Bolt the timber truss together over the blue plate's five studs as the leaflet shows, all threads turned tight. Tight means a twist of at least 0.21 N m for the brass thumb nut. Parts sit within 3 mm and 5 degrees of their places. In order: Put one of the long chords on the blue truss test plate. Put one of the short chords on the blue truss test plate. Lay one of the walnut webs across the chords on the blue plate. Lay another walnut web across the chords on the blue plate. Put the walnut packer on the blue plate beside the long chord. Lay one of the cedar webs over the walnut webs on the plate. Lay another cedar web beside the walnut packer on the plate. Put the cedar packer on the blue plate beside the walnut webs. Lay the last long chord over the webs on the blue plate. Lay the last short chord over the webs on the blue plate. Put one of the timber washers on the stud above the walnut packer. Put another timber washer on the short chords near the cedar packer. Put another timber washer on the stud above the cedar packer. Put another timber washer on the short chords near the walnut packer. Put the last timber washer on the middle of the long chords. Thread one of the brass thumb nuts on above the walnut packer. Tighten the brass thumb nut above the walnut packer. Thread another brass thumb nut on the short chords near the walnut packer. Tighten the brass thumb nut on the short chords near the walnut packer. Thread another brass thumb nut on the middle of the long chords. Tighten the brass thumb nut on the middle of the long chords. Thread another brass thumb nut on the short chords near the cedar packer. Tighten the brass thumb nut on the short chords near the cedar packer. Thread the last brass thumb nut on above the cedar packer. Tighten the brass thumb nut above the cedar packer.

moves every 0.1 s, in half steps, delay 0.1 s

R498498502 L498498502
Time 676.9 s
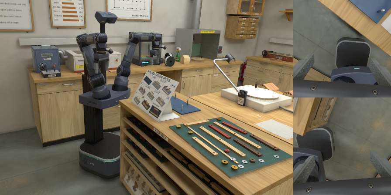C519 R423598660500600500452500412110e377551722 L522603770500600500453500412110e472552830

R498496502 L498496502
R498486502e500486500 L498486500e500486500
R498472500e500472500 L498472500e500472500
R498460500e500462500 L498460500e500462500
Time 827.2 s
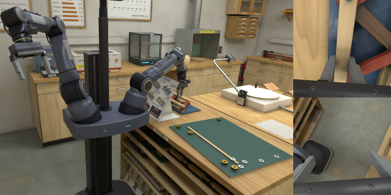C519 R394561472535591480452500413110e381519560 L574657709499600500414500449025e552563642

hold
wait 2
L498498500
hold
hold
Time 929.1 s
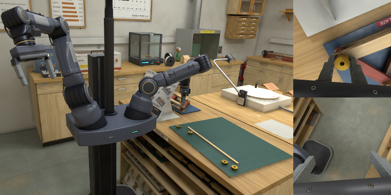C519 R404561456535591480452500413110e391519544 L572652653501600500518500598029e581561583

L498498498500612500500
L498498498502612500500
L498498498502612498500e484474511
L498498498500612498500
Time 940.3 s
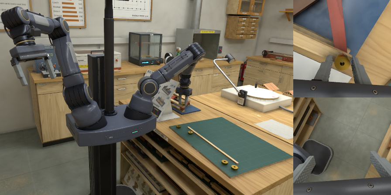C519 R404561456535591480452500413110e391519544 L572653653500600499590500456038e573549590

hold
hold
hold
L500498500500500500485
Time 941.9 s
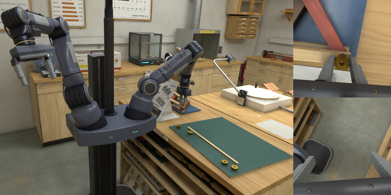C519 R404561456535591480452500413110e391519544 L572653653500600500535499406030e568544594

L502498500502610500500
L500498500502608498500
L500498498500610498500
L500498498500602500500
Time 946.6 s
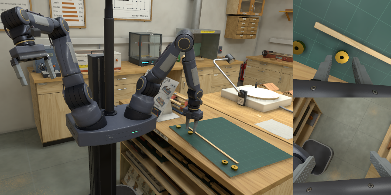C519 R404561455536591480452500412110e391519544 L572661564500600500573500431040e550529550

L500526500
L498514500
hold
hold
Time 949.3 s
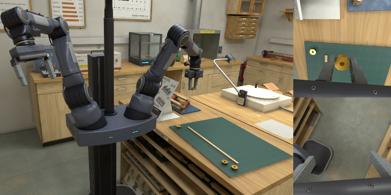C519 R404561455536591480452500412110e391519544 L579608621500600500585500553029e543522560

L510502580500450500500e503492587
L509508574502454500500
L509514564502456500500
L509520557502462500500
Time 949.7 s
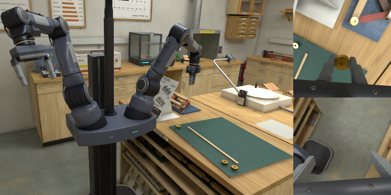C519 R404561456536591480452500412110e391519544 L581608638500600500558501581029e546522576

L509526555502464500500e554534526
L507528554500464498500
L508534570500454498500
L511548594502438500500
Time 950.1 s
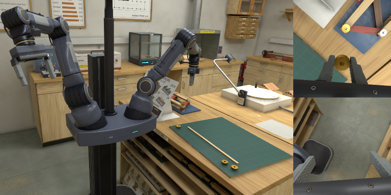C519 R404561456536591480452500412110e391519544 L583614650500600499533501594029e559532582

L512558612502428500500
L513562616500424500500
L511562608500430500500
L511566596502436500500
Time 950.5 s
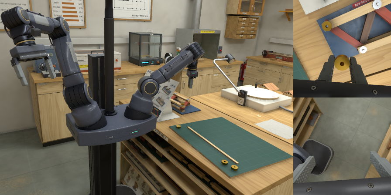C519 R404561456536591480452500412110e391519544 L586627673499600499480501598029e573555601

L507558568502452498500
L503548536502474498500
L501530514502490500500
hold
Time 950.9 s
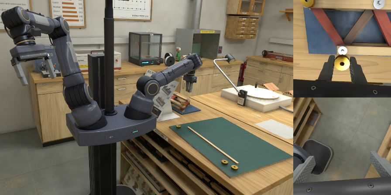C519 R404561456536591480452500412110e391519544 L587639686500600499453501588029e574566611

L500498500
hold
L500498498
L500508498502500500500
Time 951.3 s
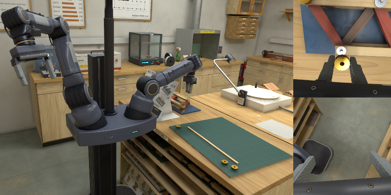C519 R404561456535591480452500413110e391519544 L587640686500600499452500588029e574566611

L501524496
L501536496
L500538498
L498532498
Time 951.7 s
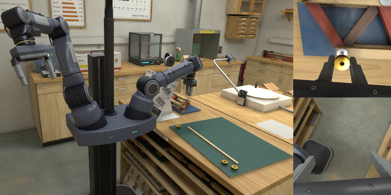C519 R404561456535591480452500413110e391519544 L588647686500600500452500588029e576569611

L498524498
L498516498
L500512500e504514501
L500506500
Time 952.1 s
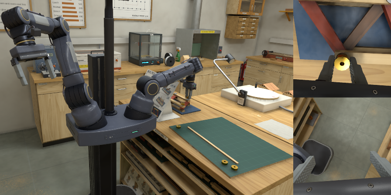C519 R404561456535591480452500413110e391519544 L588651686500600500452500588029e576572611

hold
hold
L500500500502546500500
L500500500502592500500
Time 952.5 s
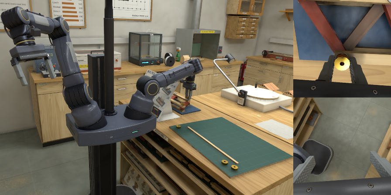C519 R404561456535591480452500413110e391519544 L588651686500600500464500593029e576572611

L500500500502610500500
L500500500502610500500e495488503
L500500500502612500500
L500500500502610500500
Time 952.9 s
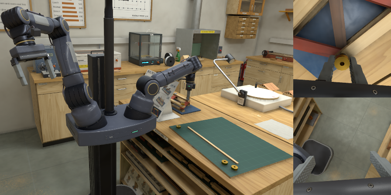C519 R404561456535591480452500413110e391519544 L588652686500600500544500590029e574569613

L500500500502612500500
L500500500502610500500
L500500500502610498500e491488506
L500500500502612498500
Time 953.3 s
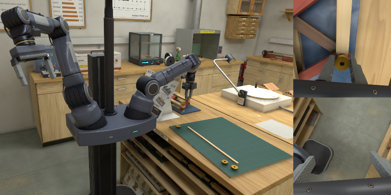C519 R404561456535591480452500413110e391519544 L588652686500600500596500527029e572565614

L500500498502610500500
L500500498502610500500
L500500498500612500500
L500500498500610500500
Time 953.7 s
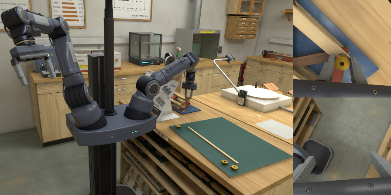C519 R404561456535591480452500413110e391519544 L588652686500600501585500448029e569562616

L500500498500612500500
L500500498500612500500
L500500498500612500500e489492508
L500500498502612500500
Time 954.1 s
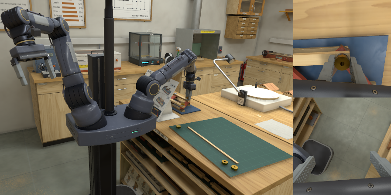C519 R404561456535591480452500413110e391519544 L588652686500600500518500402029e566559618

L500500498502610500500
L500500498502612500500
L500500498502610500500
L500500500502610500500
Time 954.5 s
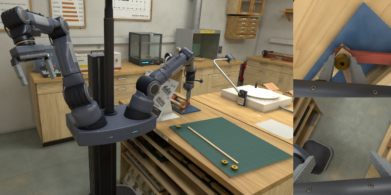C519 R404561456535591480452500413110e391519544 L588652686500600500440500420029e563557621

L500500500502612500500
L500500500502612500500
L500500500502608500500e489494506
L500498500502602500500
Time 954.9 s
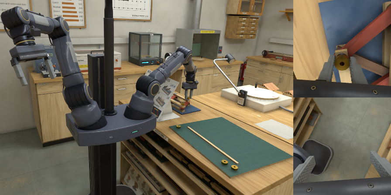C519 R404561456535591480452500413110e391519544 L588652686500600500400500491029e560555623

L500496500502564498500
L500492500500522498500
hold
hold
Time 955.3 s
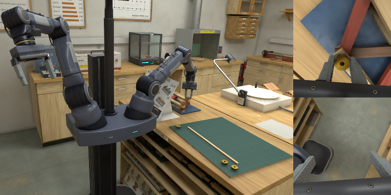C519 R404561456535591480452500413110e391519544 L588652686500600500402500520029e558555624

L500492500502500500510
L500492500502500500509
hold
hold
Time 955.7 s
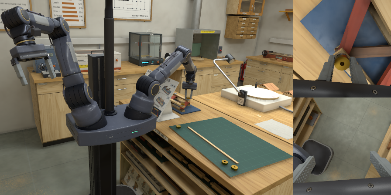C519 R404561456535591480452500413110e391519544 L588651686500600501402500520038e558554624

L497498496500492500500
L497500496500452500500
L500500498500412498500
L500500498498390498500
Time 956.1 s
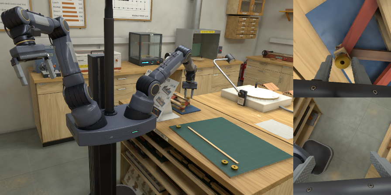C519 R404561456535591480452500413110e391519544 L588651686500600501401501487038e560555623

L500500498498386500500
L498500498500388500500
L500500498500388500500
L498498498500388500500
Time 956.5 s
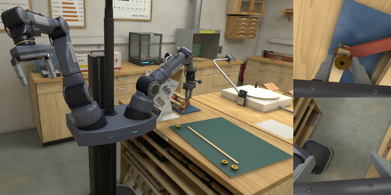C519 R404561456535591480452500413110e391519544 L588651686500600500444501417038e563557621

L500498500500386500500e522516485
L500500498498388500500
L500500498498390500500
L498498498500386500500
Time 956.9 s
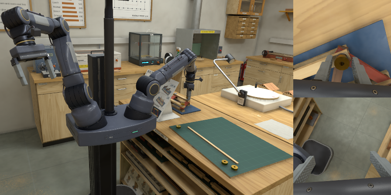C519 R404561456535591480452500413110e391519544 L588651686500600500525500403038e567560618

L498500498500386500500
L500500498500388500500
L500498500500388500500
L500498498500388498500
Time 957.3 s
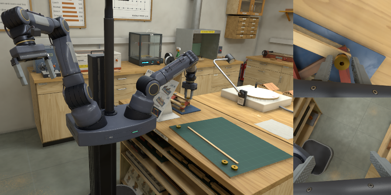C519 R404561456535591480452500413110e391519544 L588651686500600501589500455038e569562616

L498500498500386498500e516518489
L498500498500388500500
L500500498498386500500
L500498498500386500500
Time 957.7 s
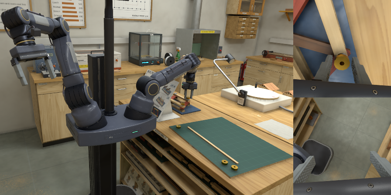C519 R404561456535591480452500413110e391519544 L588652686500600500593500538038e573566614

L498498500500388500500
L498500498500388498500
L498500498500390498500
L500498498500386500500e513518491
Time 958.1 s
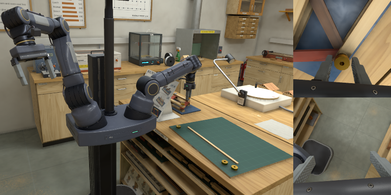C519 R404561456535591480452500413110e391519544 L588652686500600500533499594038e574568612

L500498500500388500500
L500500498500386500500
L498500498500394500500
L498498498500434500500
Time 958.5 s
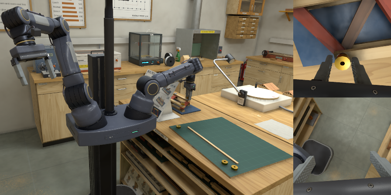C519 R404561456535591480452500413110e391519544 L588652686500600501454499589038e576572611

hold
hold
hold
L498498500500500500485
hold
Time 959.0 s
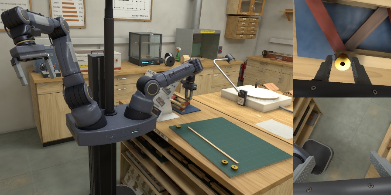C519 R404561456535591480452500413110e391519544 L588652686500600501445499583038e577572611

hold
hold
hold
hold
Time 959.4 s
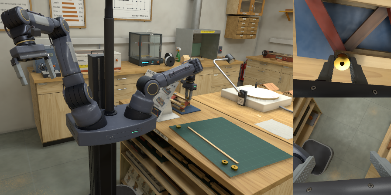C519 R404561456535591480452500413110e391519544 L588652686500600500445500583029e576572611

L500498498500526500500e502504500
L500498498500572500491
L500498498500604500500
L500498498500614500500
